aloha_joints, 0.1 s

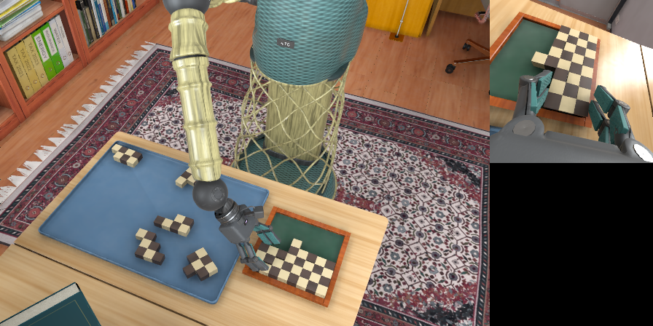R joints 114 -5 23 75 40 -35 72, 861 180 50, 2 67 -75, 100 -3 0, 76. Torso joints 632. Camera 1443 337 1057, -63 -24 -74, -37 93 2
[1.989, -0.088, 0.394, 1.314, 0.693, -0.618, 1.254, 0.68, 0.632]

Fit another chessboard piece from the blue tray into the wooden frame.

[1.982, -0.087, 0.394, 1.311, 0.693, -0.615, 1.251, 0.59, 0.632]
